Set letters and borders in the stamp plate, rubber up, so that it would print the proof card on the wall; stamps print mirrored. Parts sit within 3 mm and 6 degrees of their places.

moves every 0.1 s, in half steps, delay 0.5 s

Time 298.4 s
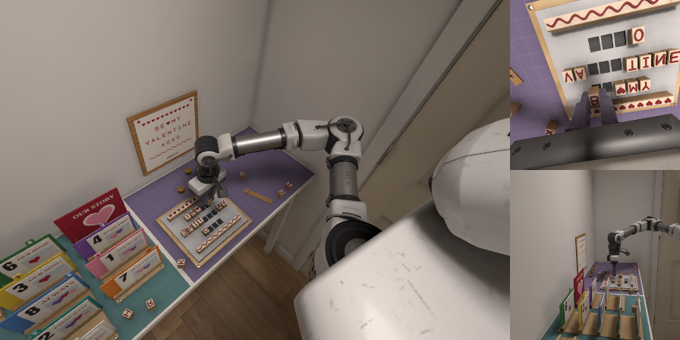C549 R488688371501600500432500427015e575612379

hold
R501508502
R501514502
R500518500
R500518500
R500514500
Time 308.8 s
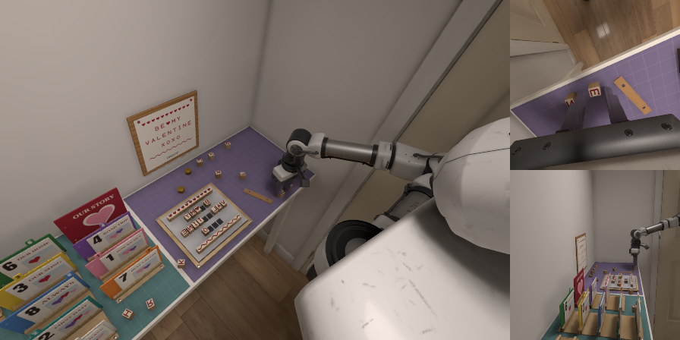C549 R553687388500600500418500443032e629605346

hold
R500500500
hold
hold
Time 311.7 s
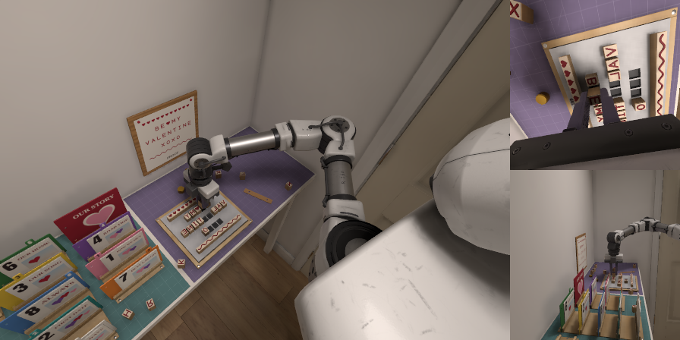C549 R484687367501600500572500431019e572612380

hold
R500506500
R500512500
R500518500
R500518500
R500512500
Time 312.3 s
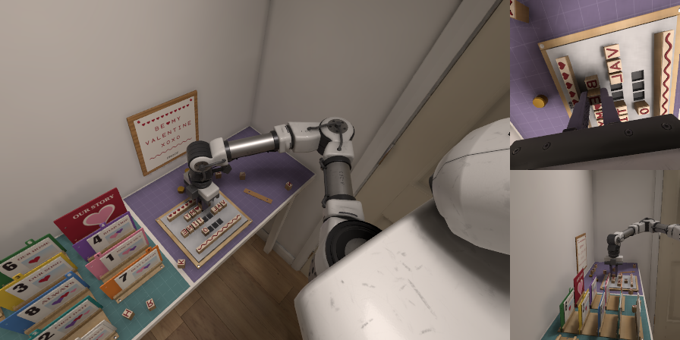C549 R484688367500600500572500431019e572613380

hold
hold
R500502500500498500510
R500502500500498500508
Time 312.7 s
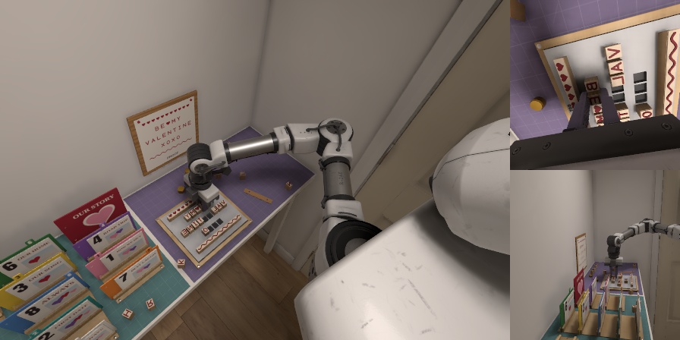C549 R484691367500600500572500431019e571614380

hold
hold
R500484500
R500458500
R499454509500494500505
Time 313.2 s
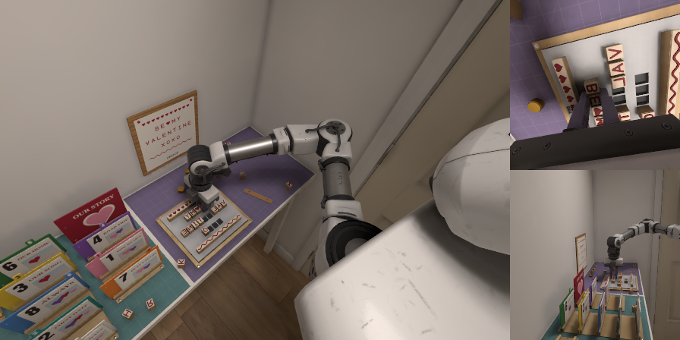C549 R484692367500600500573500431019e571615380

R497472528504482498500
R490490559508460494500
R482494595514434492500
R478494621518414492500
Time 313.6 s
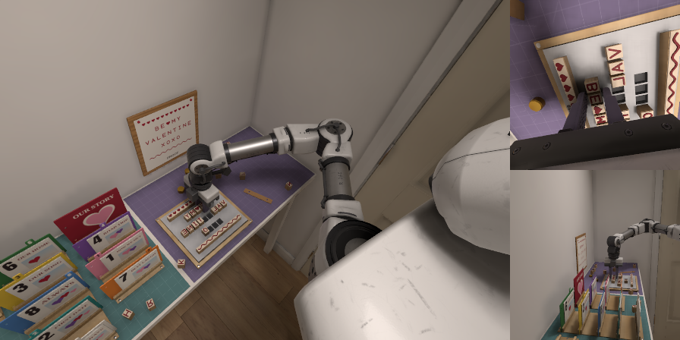C549 R484690367500600500573500431027e571614380

R478496631522406495500
R477502634523406499500
R477508630523408503500
R482510610519422505500
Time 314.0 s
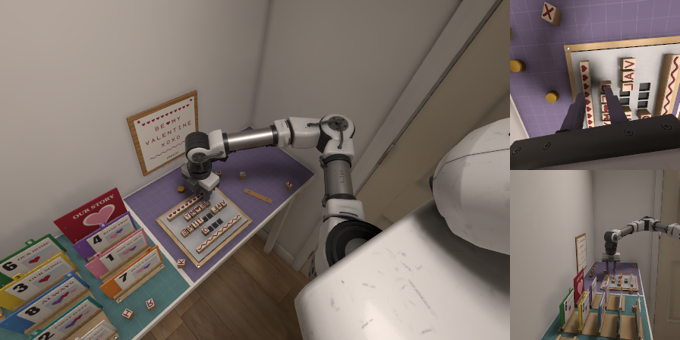C549 R483684376503600505585500448032e571611380

R488510577513444505500
R492510543509468505500
R496508517
R498506505503496501500
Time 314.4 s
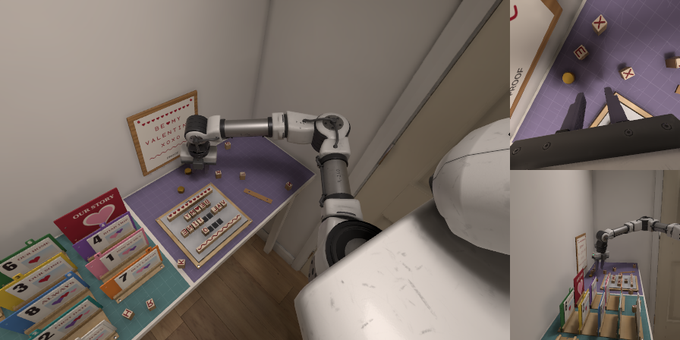C549 R478684404497598520599500512032e568610380

hold
R500502500500500500500
hold
hold
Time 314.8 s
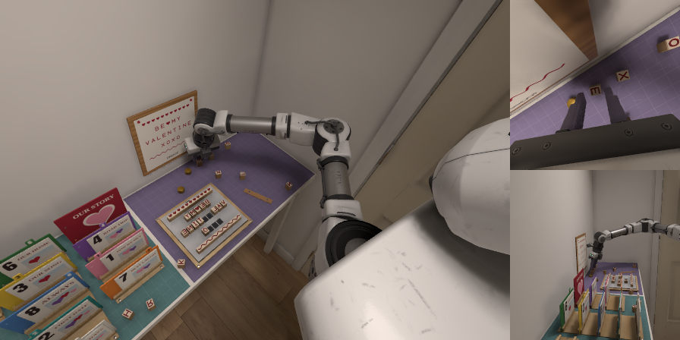C549 R476687418486596526589500546032e570614380

R500514500
R500530500500502500500
R498534501
R500526500500500500468
R500514500
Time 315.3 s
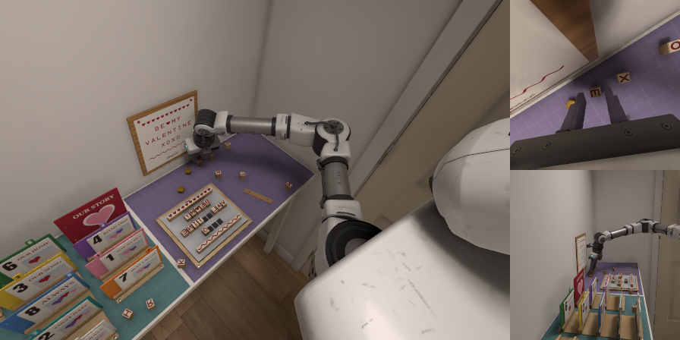C549 R476687418486596526589500546032e570614380

hold
hold
hold
hold
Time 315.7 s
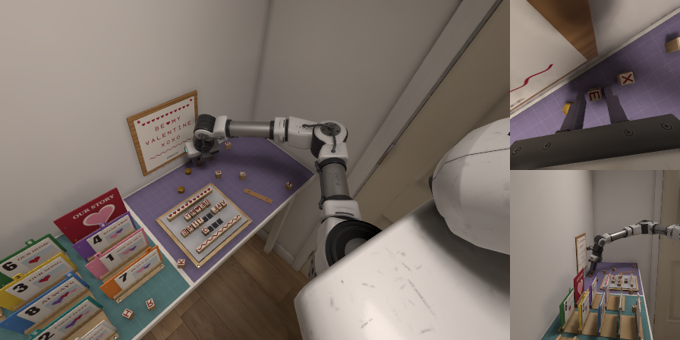C549 R476693418486596526589500546032e569617381

R500494496500502500500
R497470477500510500500
R495446452500520500500
R490442411499538498500
R490454376499554498500
